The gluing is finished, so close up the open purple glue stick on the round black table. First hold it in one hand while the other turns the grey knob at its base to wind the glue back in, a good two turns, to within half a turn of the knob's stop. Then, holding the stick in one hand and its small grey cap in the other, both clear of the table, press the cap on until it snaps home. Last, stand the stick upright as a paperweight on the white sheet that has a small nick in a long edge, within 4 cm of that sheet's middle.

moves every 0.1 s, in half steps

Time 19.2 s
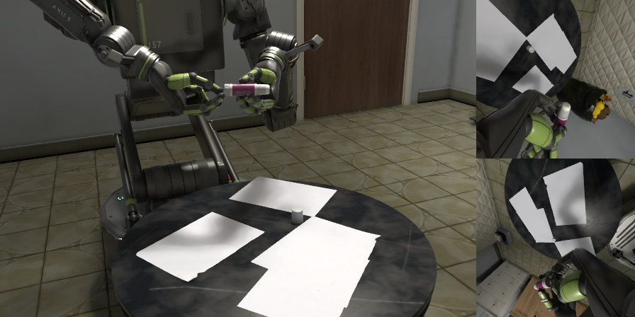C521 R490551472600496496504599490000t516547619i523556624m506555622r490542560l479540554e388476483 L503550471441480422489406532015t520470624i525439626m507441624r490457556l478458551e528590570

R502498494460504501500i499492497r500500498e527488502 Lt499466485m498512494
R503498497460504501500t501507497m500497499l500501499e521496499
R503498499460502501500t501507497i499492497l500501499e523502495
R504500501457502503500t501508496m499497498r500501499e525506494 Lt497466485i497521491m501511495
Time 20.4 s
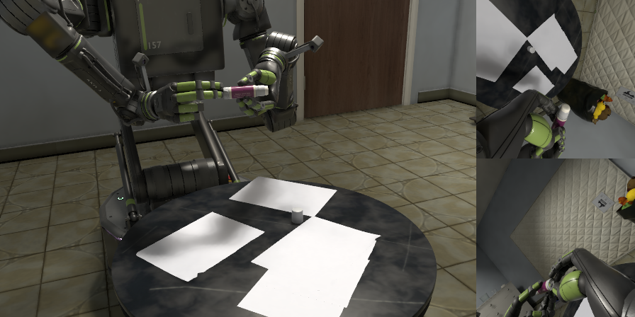C521 R490550472600497497496464407000t516544622i523556624m506556624r490540564l479539558e404505473 L503551471440481422488406532015t516469624i523438626m507439625r490457556l478458551e528590570

R502504501392506502500t502517492i498489496m500491496r500500497e484578492
R502504501389506504500t501511496i499493498m500495498r500500497e467574498 Lm499514493e498498499
R502504501391506504500t499489504i501502501m500504503r500499503l500499504e457564503
R500504500391506504500r500499503e454552506
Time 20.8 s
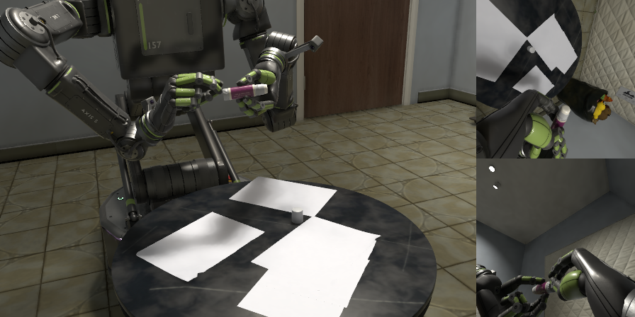C521 R490550472600496496495407464000t516546622i523556625m506555624r490540563l479539558e397520472 L503551471441481422488406532015t514469624i523439626m507438625r490457556l478458551e528590570

R502504501391506506500t499488504r500499503e455544508
R504504499391506506500t498489503r500500502e461532508
R503504497425504505500t498490502i500501500e475522506
R503502497470502503500t498491502r500501501 Lt503468486m498517493
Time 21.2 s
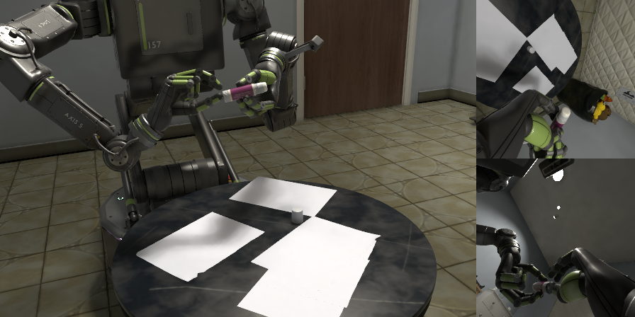C521 R490550472600496496497404528007t515536624i524557625m506557625r490539566l479539560e388526474 L503551471440481422488406532015t511468623i523439625m507437625r490457556l478458551e528590570

hold
Rt499496501 Lt506468486i498519492
R500498500500500500500 L500498500500500500500
Rt500499500
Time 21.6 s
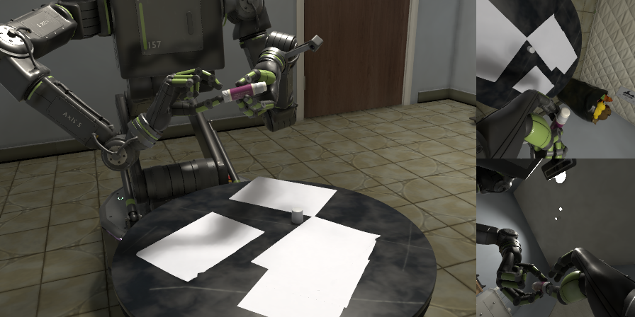C521 R489550472600496496498404529011t514531625i524557625m506557625r490540566l479539560e388526474 L503551471440481422488406532015t511469623i524440625m506437625r490457556l478458551e528589570

Rt501502500
R502500501t501504499
Rt501505499 Lt507468486i496517493m499518492
Rt501498499i500506500m500507500
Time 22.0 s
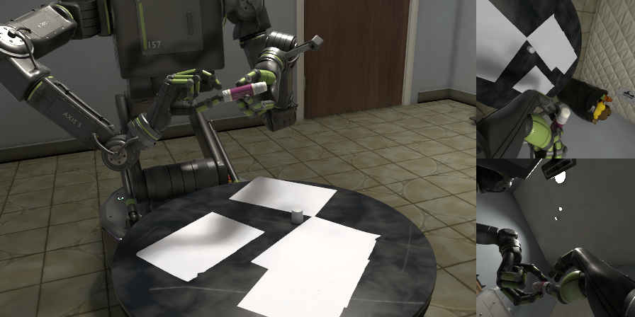C521 R490550472600496496498404529008t515535625i524558625m506557625r490540566l479539560e388526474 L503551471441481422488406532015t512469623i525440625m507438625r490457556l478458551e528589570

R497498501t501485499i500515500m500516500
R496500501508500501500t500494500i500505500m500506500e488516504 Lt507467485i496518492
R496502499546494496500t500487500i500513500m500512500e477546513
R497504495587490493500t500491500i500509500m500509500 L499498502
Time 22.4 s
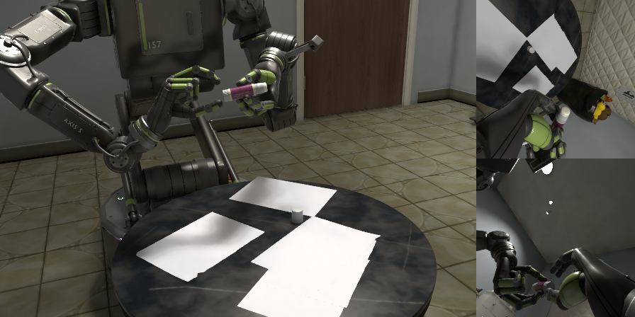C521 R489551472600495498495400505033t515523624i524571625m506571625r490540566l479539560e385531475 L503551471441481422488406532015t513469624i524439625m507438625r490457556l478458551e528589570

R500504494606488493500t500492500e485542514
R502504494607486493500 Lt507467485i497519492
R500504494607486493500e480516510
R500504494609484496500
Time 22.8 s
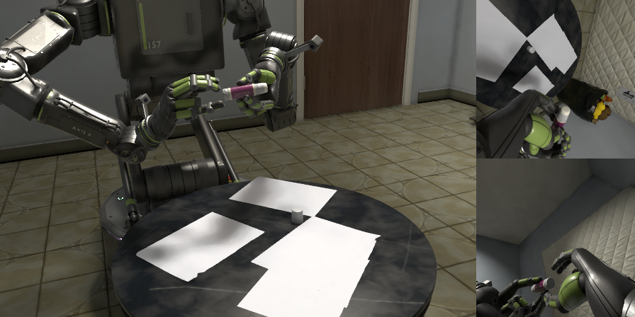C521 R489552471599489503495430429045t515517624i524577625m506577625r490540566l479539560e381538478 L503551471441481422488406532015t515469624i524439625m507439625r490457556l478458551e528589570

R502504494608482498500e473492506
R502506494608480500500
R502504494607478501500e468466502
R500504494607478501500
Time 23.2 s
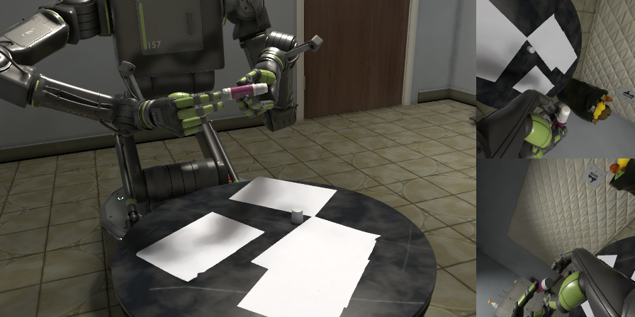C521 R490553470598484508509506401046t515517624i524577625m506577625r490540566l479539560e375534479 L503551471441481422488406532015t515469624i524439625m507439625r490457556l478458551e528589570

R502504494606478503500e469440498
R502504494608478506500e476424496
R505500497606478510500e489406494
R506496502606478510500e504388495
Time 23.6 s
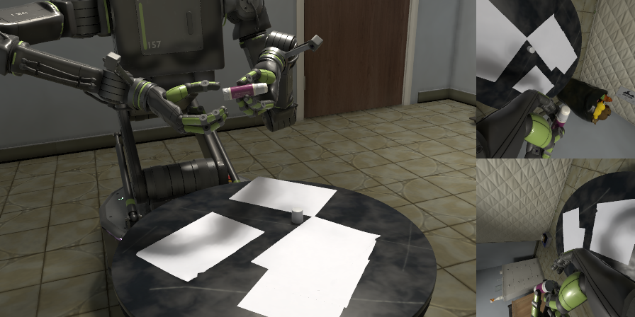C521 R490553470598481510522576439046t515517624i524577625m506577625r490540566l479539560e370519479 L503551471441481422488406532015t515469624i524439625m507439625r490457556l478458551e528589570

R506496500608478510500
R507500498609478513500
R506498500609478513500e508510496
R506500502608478512500e504564493
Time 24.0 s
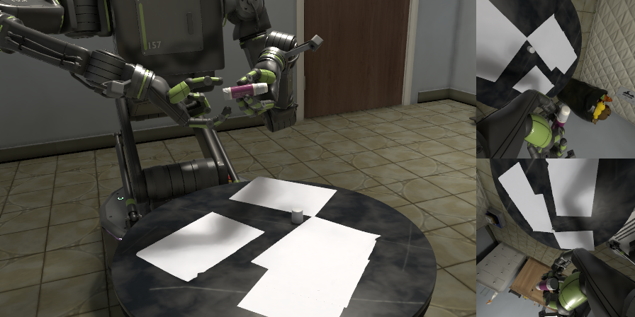C521 R492553470598481510517597518046t515517624i524577625m506577625r490540566l479539560e371508478 L503551471441481422488406532015t515469624i524439625m507439625r490457556l478458551e528590570

R504506501608480512500e517596493
R506504502608480510500e531608495
R506502502608478510500e546614500
R503502503602480510500e550610508 Lt507467485m499516493
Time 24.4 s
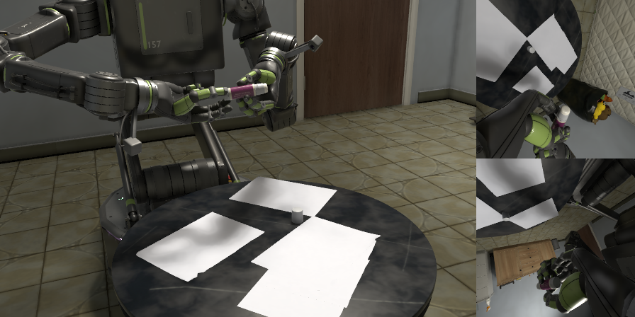C521 R493553469598482510501553585046t515517624i524577625m506577625r490540566l479539560e377530477 L503551471441481422488406532015t515469624i524439625m507439625r490457556l478458551e527589570

R501502504563488506500
R501500504521496501500
hold
hold
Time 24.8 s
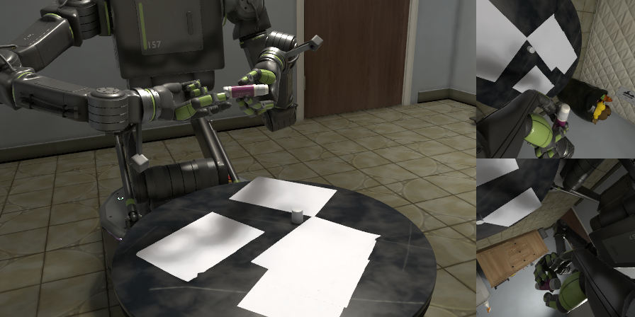C521 R493553470598481510498537593046t515517624i524577625m506577625r490540566l479539560e382538478 L503551471441481422488406532015t518470624i524439625m507440625r490457556l478458551e528589570

R499490508501510511500e479498506 Lt502466485i496520492m498514493
R499482515502522520500t500504500i500496500m500495500e461490508
R499482515501520517500t501510499m500495499r500500499l500500499e467484506
R499486510501514511500t500504500m500496500r500500501
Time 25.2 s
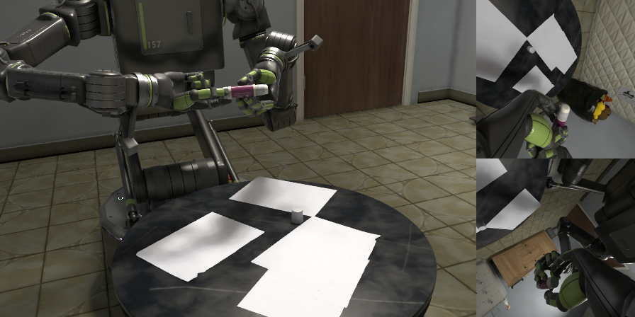C521 R493551472600493498505536593036t515523624i524573625m506573625r490540565l479539560e376536480 L503551471441481422488406532015t517469624i524439626m506440625r490457556l478458551e527589570

Rt501511498i499495499m500495498r500500499
Rt500498500i500499500m500500501r500500501
R500498500500500500500m500501500
Rt499506501i500491501m500490501l500500501
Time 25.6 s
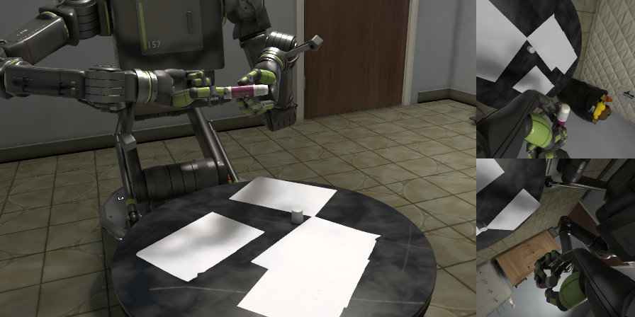C521 R493550472600494495506536593034t515523624i524571625m506572625r490540566l479539559e374535480 L503551471441481422488406532015t517469624i524439626m506440625r490457556l478458551e527589570

Ri500489500m500488500
Rt500511500i500488500m500488500
Rt500499500
Rt501507498i499497499m500497499r500500499l501500499 Lt502466485m499513494
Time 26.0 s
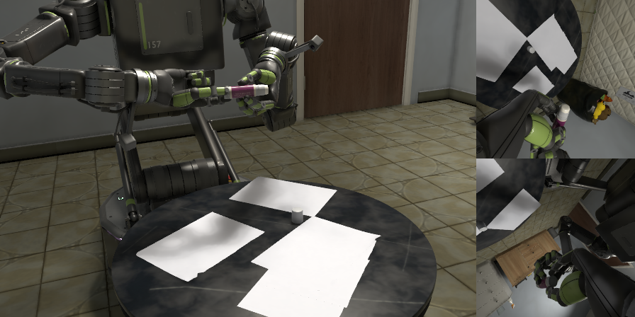C521 R493550472600494496506536593018t515529625i524562626m506561626r490540566l478539560e374535480 L503551471441481422488406532015t517469624i524439626m506440625r490457556l478458551e528589570

Rt502521492i498491496m500492495r500500497l501501498
Rt504535485i497486493m499487492l501500497
Rt504535484i497483493m499484492r500500497
R500498500474502502500i497482493m499483492r500500497l500500497
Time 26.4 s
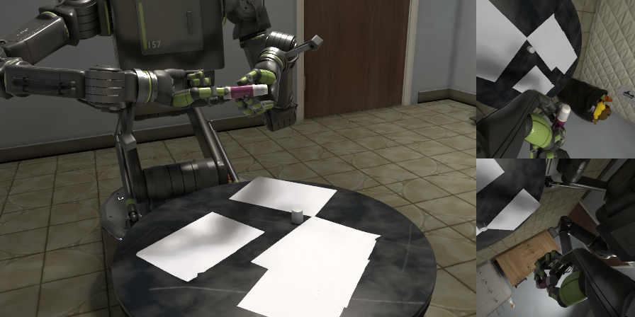C521 R493550472600494496506538592015t515532624i523562625m506561625r490540563l479539557e375535480 L503551471440481422488406532015t516469624i524439626m505440625r490457556l478458551e527589570

R500498500431504505500r500500497
R500496500403506506500r500500497l501501498
R500496500395506505500r500500497l501501498 Lt502467485i496521491m501514494
R500496500408506504500e491416495
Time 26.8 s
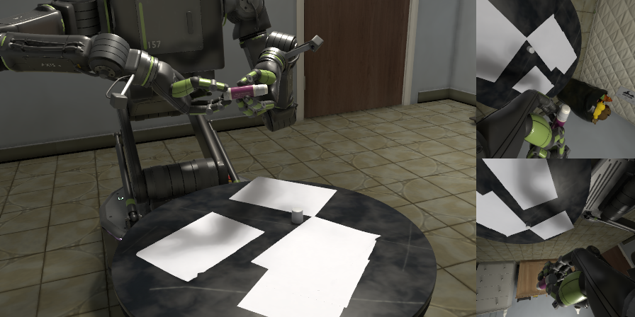C521 R493551472600495496507585553014t518533623i524563626m505559625r490540560l479540554e370523479 L503551471440481422488406532015t515469624i525438626m505439625r490457556l478458551e528589570

R502494501438504503500t499525490i497482494m500489495r500501497l500500498
R504494501461502502500t497524491i497481493l500500498e512418496
R506496502470502501500t497526489i496478491m501489494
R505496504470502501500t497529486i496476490m501488493r499501499l500501499
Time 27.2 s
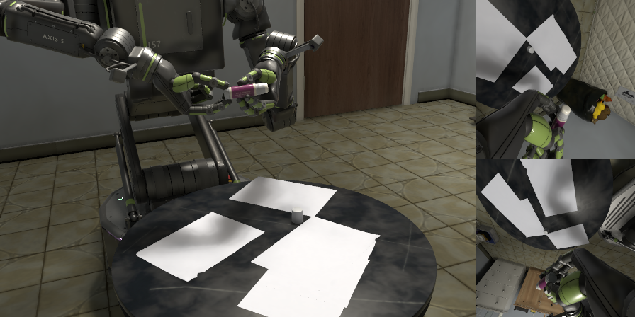C521 R493551473600494496507598516012t519535623i524566626m505557624r490541557l479540552e373503478 L503551471441481422488406532015t515469624i525439626m507438625r490457556l478458551e528589570

R505496504470500503500i496475490
R503494499468502502500t498529486i496473489m500489495r500501499e594366529
R501494496466504501500t499529487m500491496r500502499l500501499e579406528
R501494496461504502500e553450518
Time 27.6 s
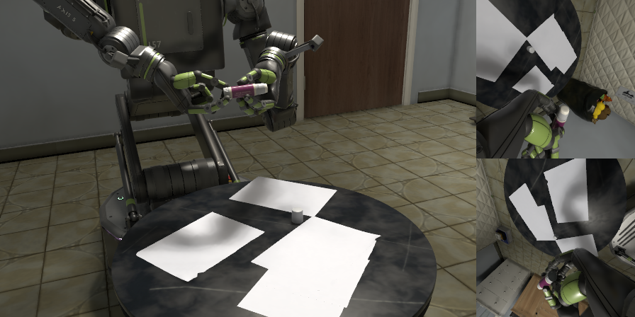C521 R493550472600494496505600495001t510541621i534562625m506552621r490542556l478541551e390476483 L503551471441481422488406532015t515469624i525439626m507439625r490457556l478458551e528589570

R499498496458504501500t507521491i486478492m500495499e532482506
R499498497458504501500t507515495i486479493m500498501e523494501 Lt504468486m498516492
R501500498457504503500t507511496i487478492m501500501e522502497
R502498501449504502500t505511496i492476492m501504502e530508493
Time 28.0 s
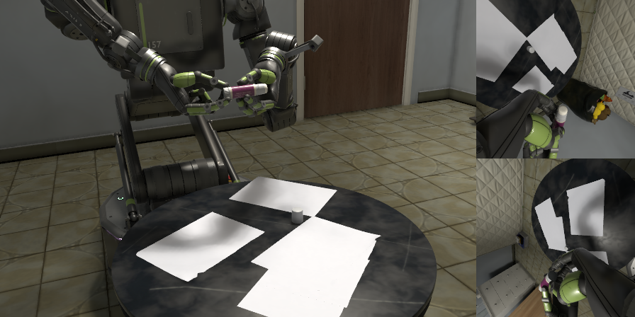C521 R493550472600494496503591459004t515540622i526569628m505548621r490543556l478542551e395474483 L503551471441481422488406532015t515469624i525439625m505439625r490457556l478458551e527589570

R502498501425506503500t503510497i495477493m501508504e543524485
R500498500402508504500t501505499i496481495m501511506e555550474
R499498502391508504500t500504499i497481495m501512506e552576464
R500496500389508504500e539596464 Li495521491m501513494
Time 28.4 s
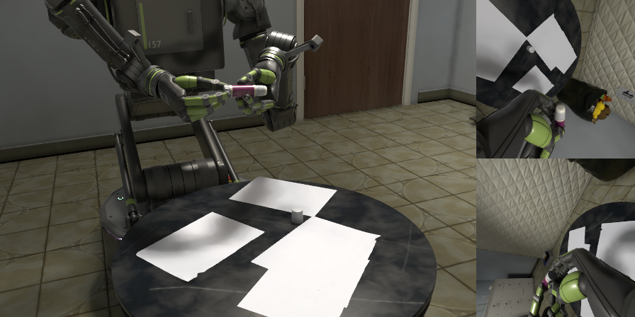C521 R493551472600495497499550414005t516539623i526570628m505548620r490543556l478542551e406484478 L503550471441481422489406532014t515469624i525439626m505440625r490457556l478458551e527589570

R498496499389508504500t499503499i497482495e523610470
R497496501389508504500i496481495e508606475
R497494501390508502500t499502499i496483495e497598484
R497496501390508502500i496483495e489584490 Le501500503
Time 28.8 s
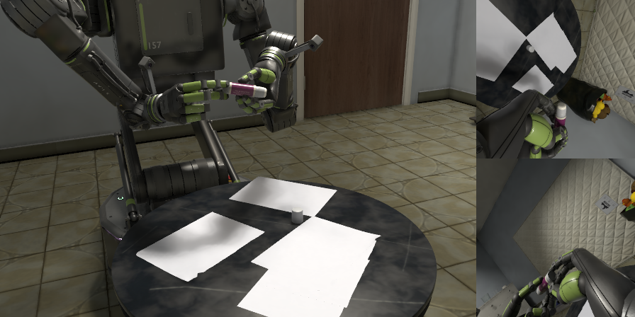C521 R493551472600496496495459409006t516538623i526569628m505549621r490543556l478542551e408506473 L503550471440480422489406532015t519470624i521438626m506442624r490457556l478458551e528590570

R497496501390508502500t500503499i496481495e478572495 Lt498467485i499523490m499510495e501498504
R499492504392506502500t500508498i495476492e465562499
R498496506392506502500t501513496i494472490m501510505e453558501
R498496506389506504500t502515495i495478493e454548504 Lt497465485i494520491m500508497
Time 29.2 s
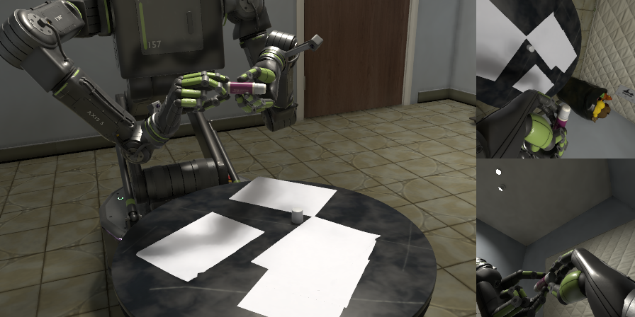C521 R493551471600495495493405468006t514537623i524567627m505549622r490543556l478542551e401521472 L502550472440480423489406533015t518472624i527441625m506443623r490457556l478458551e528589571

R498496506391506504500t503514495i496480493e454534506
R500496506389504505500t503513496i497481494e454520506
R500498506391504506500t502512496e456512506
R500498506393504507500t502511496i497482494e463498505
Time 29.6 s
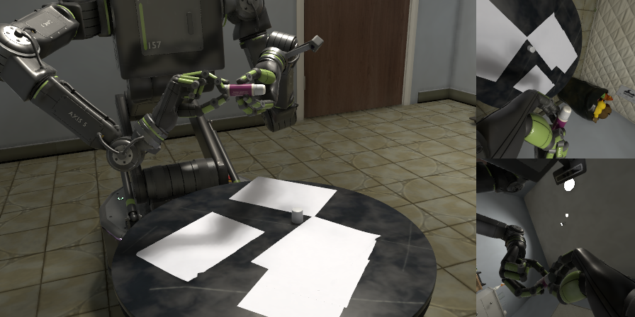C521 R492551471600494495498413549007t515536624i525566627m505550622r490543556l478542551e391527474 L503551472440481423489406532015t515471624i524440626m506442624r490457556l478458551e528590571

R502496507393506505500t502510497i497483495
R502496507391506504500
R503498505391504506500 Lt503464484
R503498505392504509500i496485495e476436503
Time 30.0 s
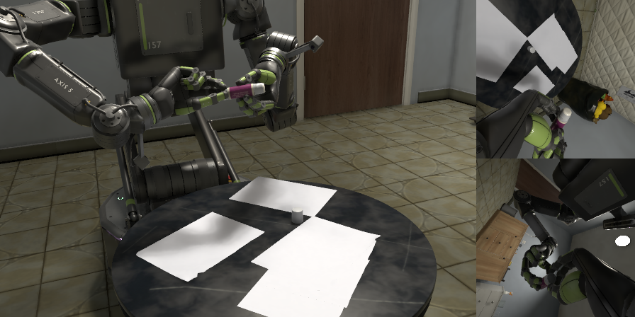C521 R492551471600494495503478597008t514534624i526565627m505550622r490543556l478542551e387517473 L503551472440481422488406532015t512470624i525440625m507440624r490457556l478458551e528590571

R503496505393506507500t503510497m501510504
R503496505404506504500t502507498i497491498m501506503 Lt506466485m499513495
R503496503444504503500t500502500i500498500m500501501
Rt499499500i500502500m500501500
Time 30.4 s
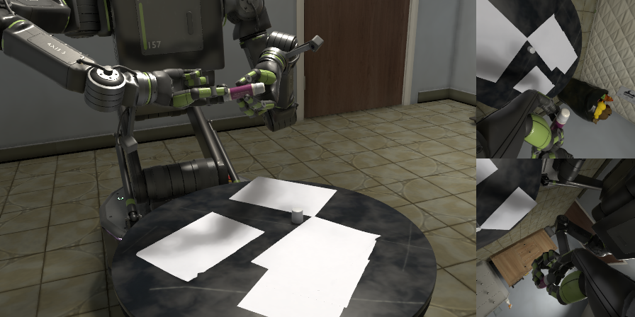C521 R492550471600493496506533594010t515532625i526565627m506550622r490543556l478542551e382507475 L503551471440481422488406532015t511470623i525441625m507439625r490457556l478458551e528589571

Rt499497500i500503500m500504500 Lt508466486
R501498503501500503500t499495499i500506499m500511501r500500501l500500501
Rt500487499i499510499m500520502r500498504l500498504
R501498503t500487499i499506499m500518503r500499503l500499503
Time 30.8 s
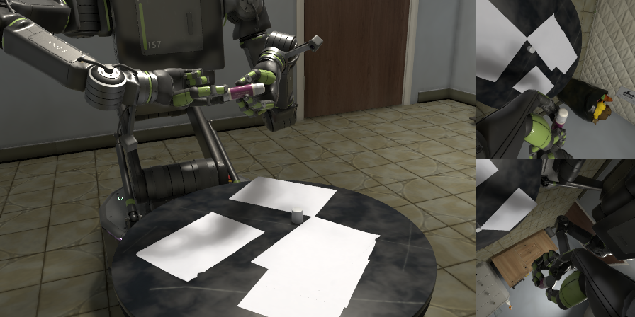C521 R493551472600495496506533594031t514523624i525573626m506565624r490542558l478541553e382506475 L503551471440481422488406532015t512469623i525441625m507439625r490457556l478458551e528589570

Rt501491499r500498506l501498505
Rt500499500i499499500l500500503 Lt509466486i495520491m499514494
Rt500503500r500500504l500500503
R500498500513500500500t500499501i499503500m501505500r500500502l500500502e507502498
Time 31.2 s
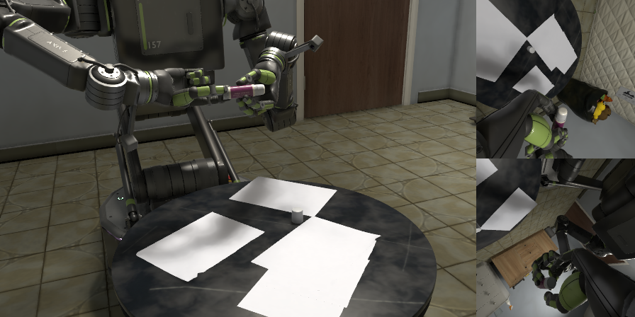C521 R493550472600495496506532594039t515519624i524573626m506572625r490541563l478540557e382506475 L503551471441481422488406532015t514470624i522440625m507440625r490457556l478458551e528590570

R499498502551498498500r500500502
R499498502583496496500r500500502
R500498500596494496500r500500502l501500501e521566494
R500498500601494495500 Lt504465484m499511495
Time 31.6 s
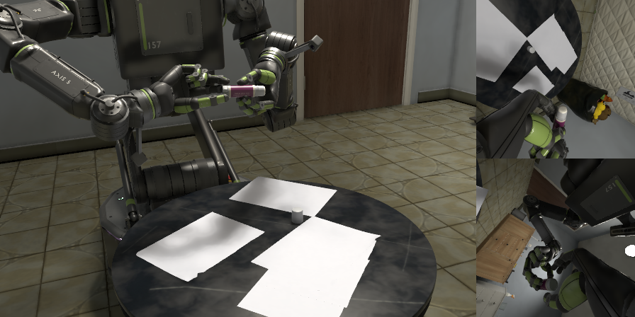C521 R493550472600495496503470595046t515516625i523577626m507577625r490541566l479540558e385516474 L503551471441481422488406532015t516470624i521439625m506441624r490457556l478458551e528590570

R499498502601494495500e516564501
R499500502599496495500l500499501
R500500500599496495500
R498498499599496495500e494552511
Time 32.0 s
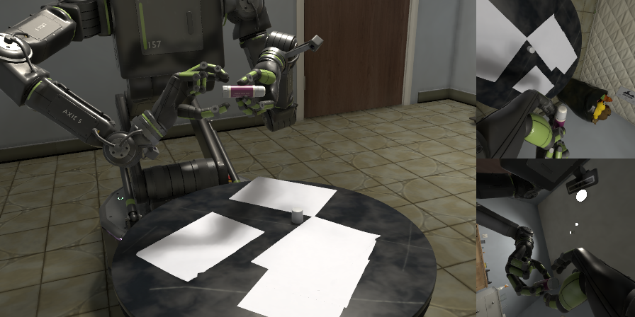C521 R493550472600495496498417556046t515516625i523577626m507577625r490541566l479539559e387530475 L503551471441481422488406532015t516470624i521439626m505441624r490457556l478458551e528589570

R497498501599496495500
R499498502599496495500 Lt502466484i499522490
R500498500599496495500e485534514
R500498500596494496500
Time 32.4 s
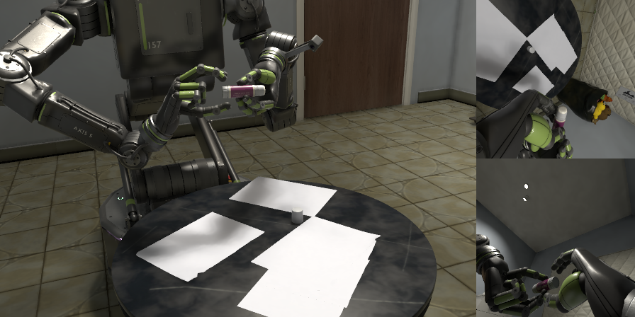C521 R493550472600495496494404474046t515516625i523577626m507577625r490541566l479539560e384539478 L503551471441481422488406532015t515470624i523439625m505440624r490457556l478458551e528590570

R501500498598494496500e479520512
R499500497598496496500
R500498500598496496500e480510510
R500498500596496496500
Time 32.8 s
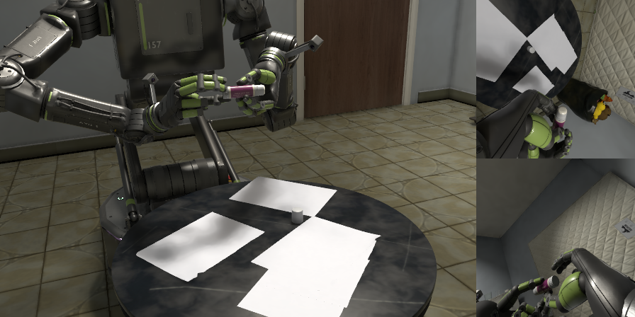C521 R493550472600495496494440420046t515516625i523577626m507577625r490541566l479539560e379542481 L503551471441481422488406532015t514470624i523439625m505440625r490457556l478458551e528590570

R501500498598496496500e485490501
R499502497601496495500
R501500498599496495500e487472494
R501500498587496497500
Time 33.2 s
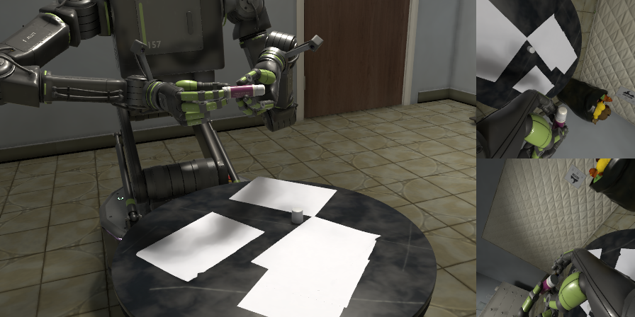C521 R493550472600494496497520402046t515516625i523577626m507577625r490541566l479539560e376539480 L503551471441481422488406532015t514470624i523439625m505440625r490457556l478458551e528589570

R500498500555496499500e497462491
R503500503530496499500e507454485
R506500506519496500500e532410473
R503498503515498499500e553364467
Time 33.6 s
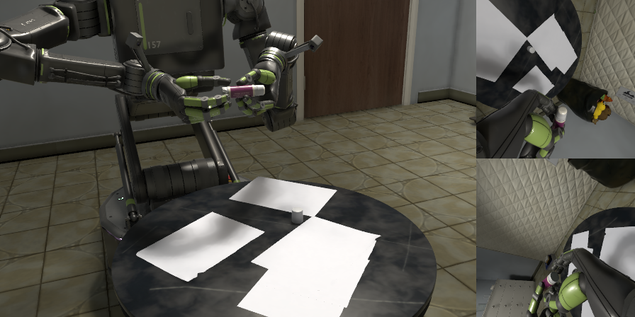C521 R493550473600494497500543410046t515516625i523577626m507577625r490541566l479539560e378526477 L503551471441481422488406532015t514470624i523439625m505440625r490457556l478458551e528589570

R502496501515500499500e566350478
R501494498515500501500e577352496
R501494498515498501500e580364512
R499498497515500499500e575388521
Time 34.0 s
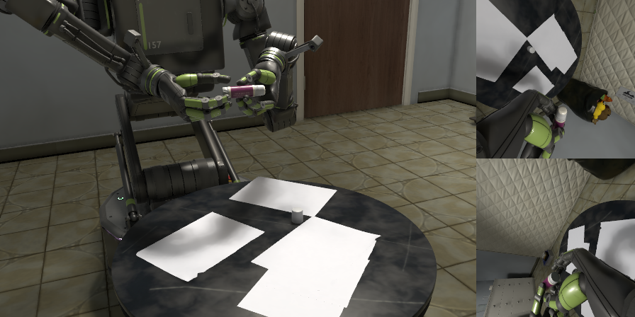C521 R493551472600494497500553415046t515516625i523577626m507577625r490541566l479539560e394495475 L503551471441481422488406532015t514470624i523439625m505440625r490457556l478458551e528590570

R499496497515500499500e558418523
R501496498517500499500e535444520
R500498500517500499500e520462515
R500498500515498501500e509474511
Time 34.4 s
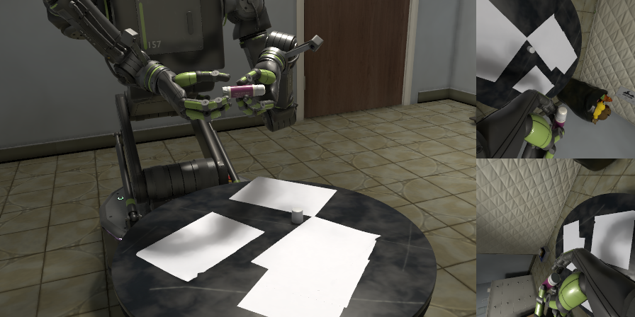C521 R493550472600494496500563422046t515516625i523577626m507577625r490541566l479539560e403482479 L503551471441481422488406532015t514470624i523439625m505440625r490457556l478458551e528589570

R500498500510498501500
R500500500504500499500
hold
hold
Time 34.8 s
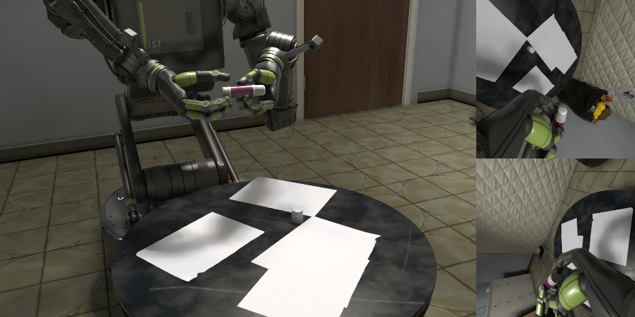C521 R493550472600494496500565424046t515516625i523577626m507577625r490541566l479539560e403480480 L503551471441481422488406532015t514470624i523439625m505440625r490457556l478458551e528589571

hold
R497498501
R498498499501496503500t500503500i500498500m500499500
R496500492499482508500t501514498i500493499m499494499r500500498l500500499e461500502
R493502489499478510500t500504500i500498500m500499500r500499500l501500500
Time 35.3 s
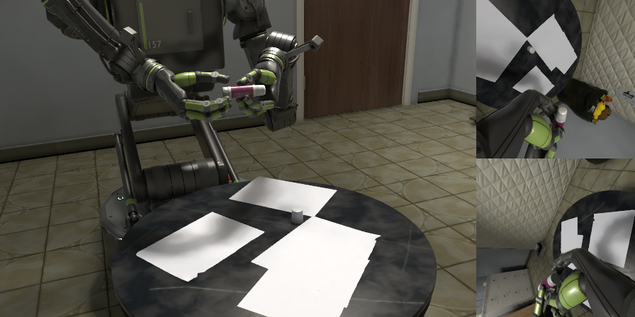C521 R492551471600498504504566425035t515524624i523573625m506574625r490541565l478539559e399480480 L503551471441481422488406532015t514470624i523439625m505440625r490457556l478458551e528589571

R492500493498486506500t501516496i500491498m500492498r500500498l500501499
R498498499t500496500i501500500m500499500r500500501l500500501
Ri500501500
Rt499502502i500494501m500494501
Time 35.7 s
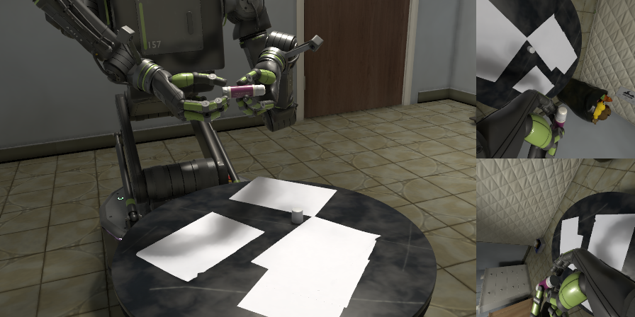C521 R492551471600499508506565424034t515523624i524572625m506572625r490540566l478539560e395480480 L503551471441481422488406532015t514470624i523439625m505440625r490457556l478458551e528589570

Rt500509501i500489500m500490501
Rt500511500i500488500m500489500
Rt500503499i500498499m500499499
Rt501513495i499494497m500495497r500500498l501501498
